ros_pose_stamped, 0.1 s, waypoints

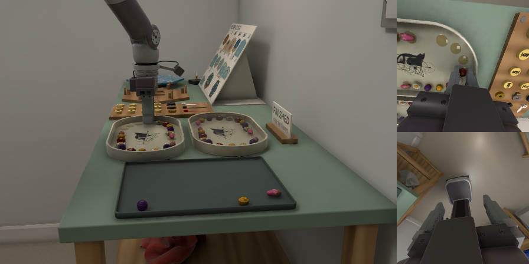R 333 -105 234, 0 0 -100, 0 -100 0, 94. L 95 709 24, 0 0 -100, -45 89 0, 18. Base. Camera 708 -193 304, -43 86 -28, 89 45 -1
right_pose: {position: {x: 0.3329, y: -0.1054, z: 0.2344}, orientation: {x: 1.000, y: 0.000, z: -0.001, w: 0.001}}
right_gripper: {position: 0.0940}
left_pose: {position: {x: 0.0954, y: 0.7087, z: 0.0242}, orientation: {x: 0.232, y: -0.973, z: -0.001, w: 0.001}}
left_gripper: {position: 0.0184}
base: {forward: 0.0000, left: 0.0000, turn_left: 0.000}

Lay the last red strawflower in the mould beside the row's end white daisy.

right_pose: {position: {x: 0.3333, y: -0.1056, z: 0.2342}, orientation: {x: 1.000, y: 0.000, z: -0.001, w: 0.000}}
left_pose: {position: {x: 0.0951, y: 0.7087, z: 0.0218}, orientation: {x: 0.232, y: -0.973, z: -0.002, w: 0.000}}
left_gripper: {position: 0.0170}
